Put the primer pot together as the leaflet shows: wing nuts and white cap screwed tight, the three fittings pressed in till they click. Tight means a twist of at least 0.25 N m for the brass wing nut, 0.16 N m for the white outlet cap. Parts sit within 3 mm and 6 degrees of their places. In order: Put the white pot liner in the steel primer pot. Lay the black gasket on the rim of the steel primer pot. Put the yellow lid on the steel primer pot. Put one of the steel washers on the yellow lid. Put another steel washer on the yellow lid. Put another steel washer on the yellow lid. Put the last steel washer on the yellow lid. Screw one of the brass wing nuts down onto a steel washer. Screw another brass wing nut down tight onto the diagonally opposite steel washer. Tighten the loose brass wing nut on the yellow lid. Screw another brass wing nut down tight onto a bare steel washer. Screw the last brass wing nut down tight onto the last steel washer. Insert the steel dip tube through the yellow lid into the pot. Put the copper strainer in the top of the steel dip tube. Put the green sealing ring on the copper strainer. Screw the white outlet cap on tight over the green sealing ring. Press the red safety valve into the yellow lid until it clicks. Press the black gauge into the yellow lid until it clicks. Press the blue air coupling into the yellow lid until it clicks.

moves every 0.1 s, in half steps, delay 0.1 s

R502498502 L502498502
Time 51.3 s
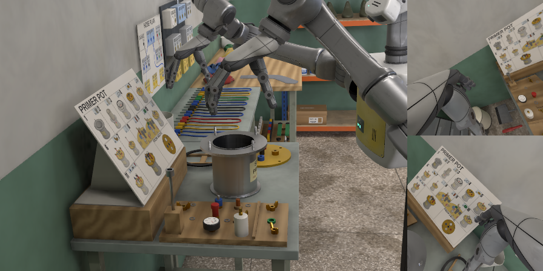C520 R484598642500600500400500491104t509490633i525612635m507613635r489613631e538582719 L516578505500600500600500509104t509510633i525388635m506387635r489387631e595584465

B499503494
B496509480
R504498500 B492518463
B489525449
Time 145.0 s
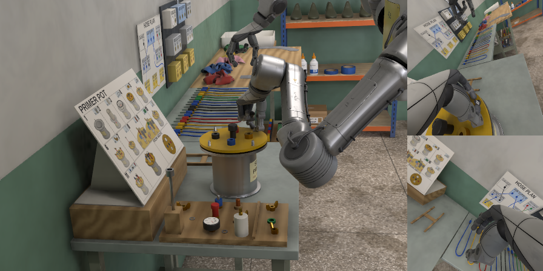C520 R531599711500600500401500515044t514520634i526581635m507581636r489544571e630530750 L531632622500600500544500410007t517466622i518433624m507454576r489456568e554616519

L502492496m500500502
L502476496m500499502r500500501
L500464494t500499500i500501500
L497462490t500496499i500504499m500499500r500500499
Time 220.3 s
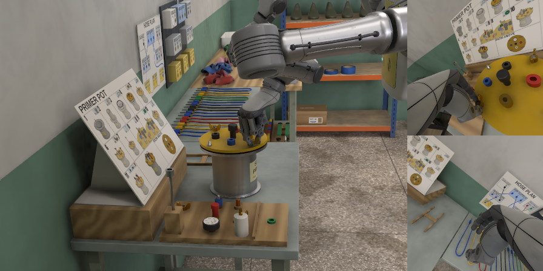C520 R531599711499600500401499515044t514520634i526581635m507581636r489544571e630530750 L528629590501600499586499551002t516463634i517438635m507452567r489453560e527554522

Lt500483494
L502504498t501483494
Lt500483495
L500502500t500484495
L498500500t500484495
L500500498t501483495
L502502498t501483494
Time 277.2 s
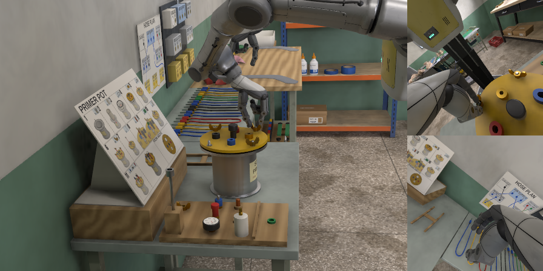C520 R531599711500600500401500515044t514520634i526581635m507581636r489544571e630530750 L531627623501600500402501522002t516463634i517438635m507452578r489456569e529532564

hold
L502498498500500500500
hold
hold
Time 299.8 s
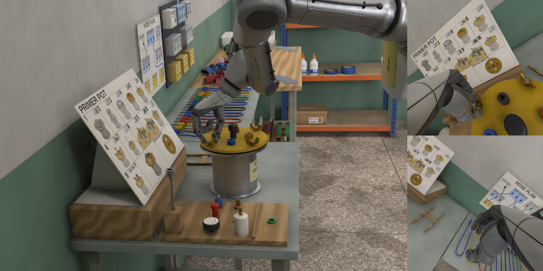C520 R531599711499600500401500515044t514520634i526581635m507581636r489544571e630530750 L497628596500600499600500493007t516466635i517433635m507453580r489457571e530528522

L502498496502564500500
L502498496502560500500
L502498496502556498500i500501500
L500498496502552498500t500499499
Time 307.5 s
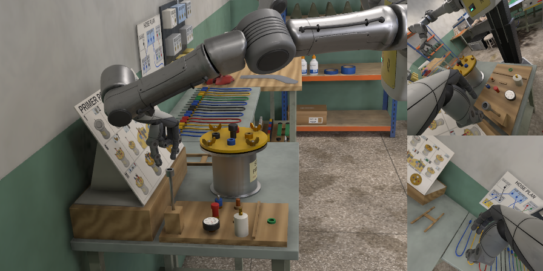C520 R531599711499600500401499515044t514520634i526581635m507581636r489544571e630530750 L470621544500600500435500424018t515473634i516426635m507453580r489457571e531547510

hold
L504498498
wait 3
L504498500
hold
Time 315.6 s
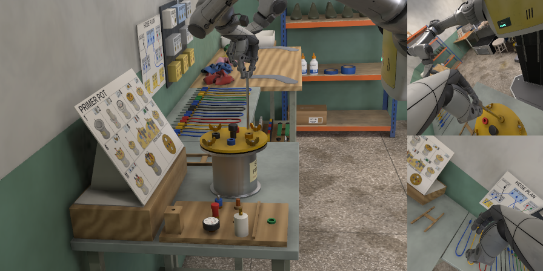C520 R531599711499600500401500515044t514520634i526581635m507581636r489544571e630530750 L526585607499600500437500422005t516464634i517434635m507452568r489454560e540506515

L502508498t501484495
L502508498t501484495
L502508498t501484495
L502508496t501484495
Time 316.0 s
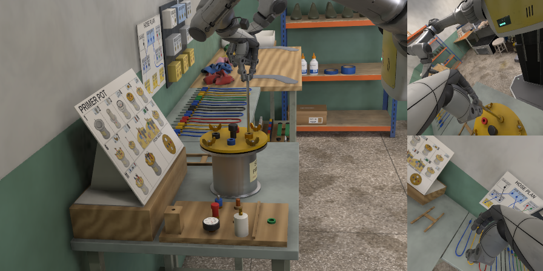C520 R531599711500600500401500515044t514520634i526581635m507581636r489544571e630530750 L526587607499600500437500422005t516464634i517434635m507452568r489454560e539507515

L502508496t501484495
L502508498t501484495
L502506498t501484495
L502506496t501484495
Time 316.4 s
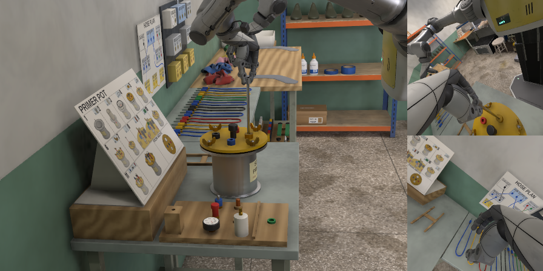C520 R531599711499600500401500515044t514520634i526581635m507581636r489544571e630530750 L526589607499600500437500422005t516464634i517434635m507452568r489454560e538508516

L502504496t501484495
Lt501484495
Lt501484495
Lt501484495
Lt501484495
L502506498t501484495
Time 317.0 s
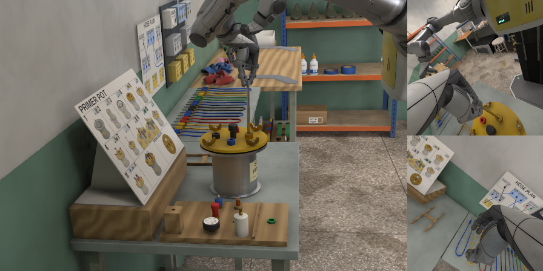C520 R531599711499600500401500515044t514520634i526581635m507581636r489544571e630530750 L526590607499600500437500422005t516464634i517434635m507452568r489454560e538509516

L500520496t501484495
L498538496500500498500t501484495
L498554496t501484495
L500568496t501484495
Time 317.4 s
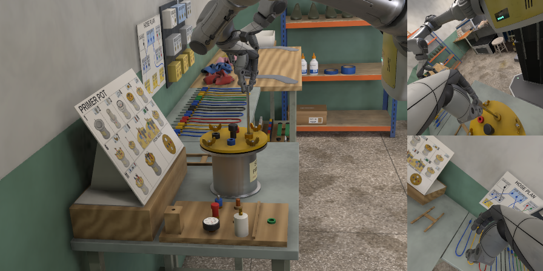C520 R531599711499600500401499515044t514520634i526581635m507581636r489544571e630530750 L526596607500600500437500422005t516464634i517434635m507452568r489454560e537512516

L500580496502500500500t501484495
L500586496t501484495
L502588496500500500500t501484495
L502576496t501484495
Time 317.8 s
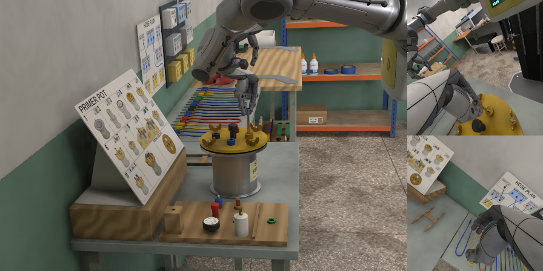C520 R531599711500600500401500515044t514520634i526581635m507581636r489544571e630530750 L525614607501600501437501422005t516464634i517434635m507452568r489454560e532523517

L502556496t501484495
L502536496t501484495
L502524496t501484495
L500514496t501485495
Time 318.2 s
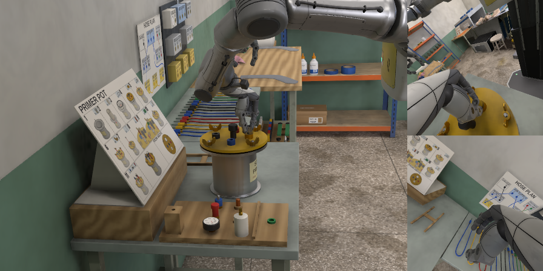C520 R531599711499600500401499515044t514520634i526581635m507581636r489544571e630530750 L526626607501600500437501422005t516464634i517433635m507452568r489454560e530531519

Lt501485495
Lt501485495
Lt501485495
Lt501485495
Lt500493498i501508498
Lt500501500i500501500
Li500499500
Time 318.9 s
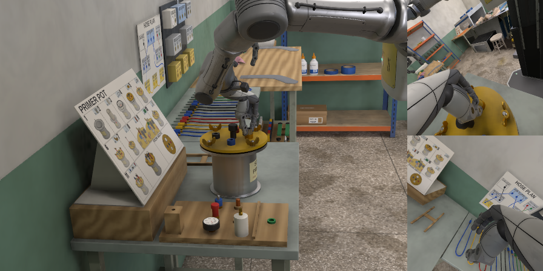C520 R531599711499600500401500515044t514520634i526581635m507581636r489544571e630530750 L525627607501600501437501422005t516464634i517433635m507452568r489454560e529533519

Lt500501500
Lt500501500i500500499
Li500500499
Lt499503500i500498500
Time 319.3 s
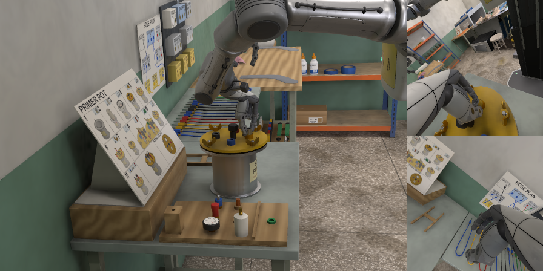C520 R531599711499600500401500515044t514520634i526581635m507581636r489544571e630530750 L525627607501600501437501422008t516465634i516430635m507452568r489454560e529533519

Li500498500
L502490498i500498500
L504476498t500502500i500499500m500501502r500501502
L502466492t500501500i500502500m500501513r500503511
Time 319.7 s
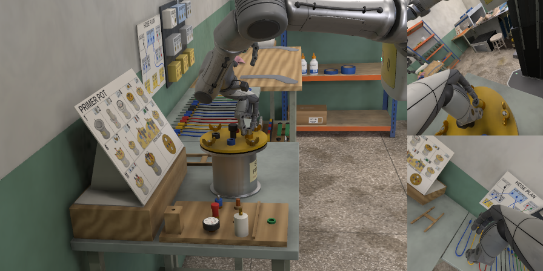C520 R531599711500600500401500515044t514520634i526581635m507581636r489544571e630530750 L525626607501600501437501422012t516468634i516428635m507452568r489454560e530532519

L501466484t500496499m500501512
L499472476t500500501i500499500
L500482468i500501500
L500488458t500495499i501506499m500500499r500499500
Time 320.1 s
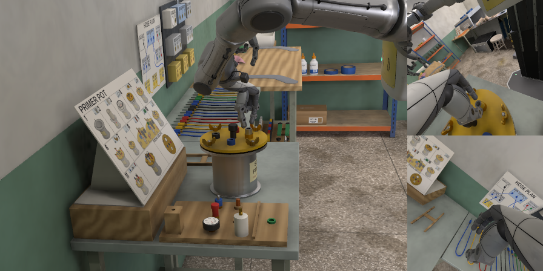C520 R531599711499600500401499515044t514520634i526581635m507581636r489544571e630530750 L525620603501600501437501422010t516467634i516428635m507453580r489457571e531528516

L499492450t500501500i500499501m499500500r500500501
L497496446502500498500t500500499i500499500
L497502446t499503501i499499501m500500501
L497510446
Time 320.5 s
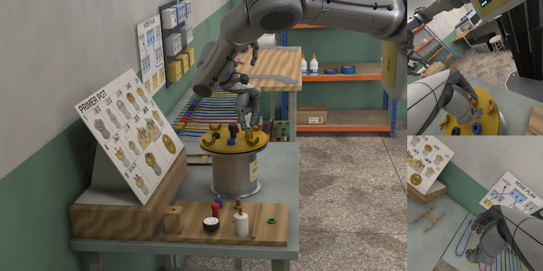C520 R531599711499600500401499515044t514520634i526581635m507581636r489544571e630530750 L525619593501600502437502422010t516467634i517429635m506453580r489457572e535527507

L495516446t500501500
L493522444
L493530440500500498500
L491538435502500498500
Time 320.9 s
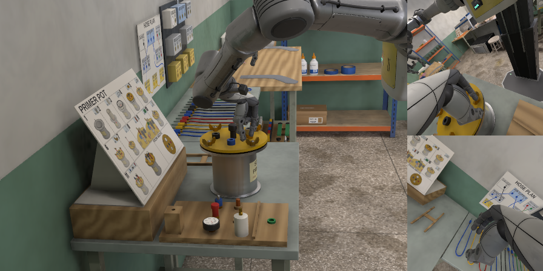C520 R531599711499600500401499515044t514520634i526581635m507581636r489544571e630530750 L523623582502600502437503422010t515468634i516431636m507453580r489457572e538529499

L490548431502500498500e512530469
L490554433502500498500
L489556437
L489552447502500500500
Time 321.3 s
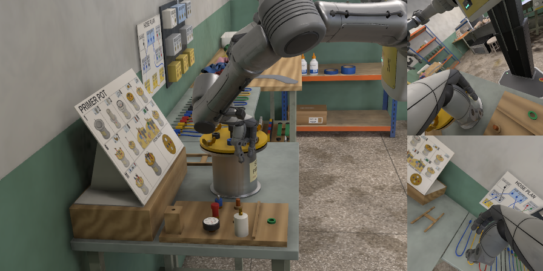C520 R531599711499600500401499515044t514520634i526581635m507581636r489544571e630531750 L521633568503600504437505422010t515468634i516431636m507453580r489457572e541536491

L490548459
L491542474500500500500
L491536485
L492530496500500500500
